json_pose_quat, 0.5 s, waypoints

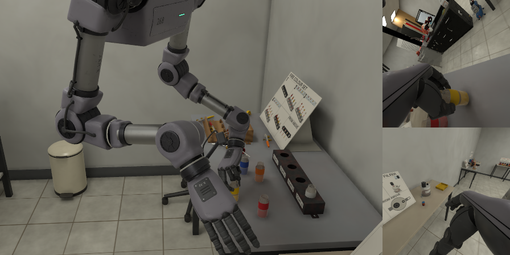R 389 -301 317, 36 30 -88, 65 -76 0, 96, tips 15 -12 123, 26 105 124, 5 106 125, -16 106 122, -40 102 103. L 222 210 64, 42 -16 -89, 35 94 0, 29, tips 15 -23 124, 22 -67 126, 5 -67 125, -11 -40 59, -27 -38 54. Base. Camera 549 -909 826, -37 83 -42, 91 41 1
{"right": {"position": [0.389, -0.301, 0.317], "rotation": [0.083, -0.911, -0.334, -0.228], "gripper": 0.096, "thumb": [0.015, -0.012, 0.123], "index": [0.026, 0.105, 0.124], "middle": [0.005, 0.106, 0.125], "ring": [-0.016, 0.106, 0.122], "little": [-0.040, 0.102, 0.103]}, "left": {"position": [0.222, 0.210, 0.064], "rotation": [0.228, 0.175, 0.957, -0.042], "gripper": 0.029, "thumb": [0.015, -0.023, 0.124], "index": [0.022, -0.067, 0.126], "middle": [0.005, -0.067, 0.125], "ring": [-0.011, -0.040, 0.059], "little": [-0.027, -0.038, 0.054]}, "base": [0.000, 0.000, 0.000]}

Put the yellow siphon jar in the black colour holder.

{"left": {"position": [0.273, 0.251, 0.103], "rotation": [0.226, 0.118, 0.967, -0.026], "gripper": 0.014, "thumb": [0.016, -0.036, 0.122], "index": [0.021, -0.060, 0.124], "middle": [0.005, -0.061, 0.124], "ring": [-0.012, -0.042, 0.057], "little": [-0.027, -0.040, 0.051]}}
